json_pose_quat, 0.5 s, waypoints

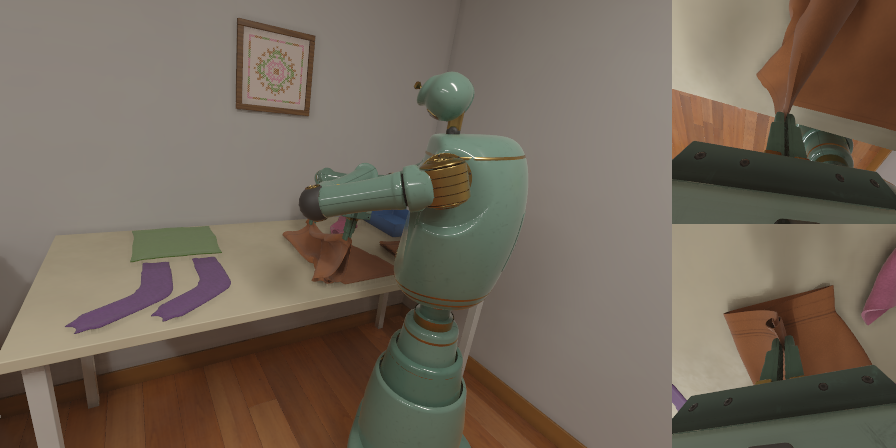R 573 -337 80, 15 10 -98, -66 -73 -18, 5. L 327 -19 166, 12 12 -98, -67 -72 -17, 2. Base. Camera 66 1034 564, 26 -91 -31, -94 -31 11
{"right": {"position": [0.573, -0.337, 0.080], "rotation": [0.074, -0.930, 0.357, -0.053], "gripper": 0.005}, "left": {"position": [0.327, -0.019, 0.166], "rotation": [0.080, -0.928, 0.363, -0.035], "gripper": 0.002}, "base": [0.000, 0.000, 0.000]}

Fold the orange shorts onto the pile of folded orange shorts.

{"right": {"position": [0.592, -0.315, 0.080], "gripper": 0.000}, "left": {"position": [0.346, 0.003, 0.166], "rotation": [0.081, -0.928, 0.363, -0.035], "gripper": 0.001}, "base": [-0.018, -0.018, 0.002]}
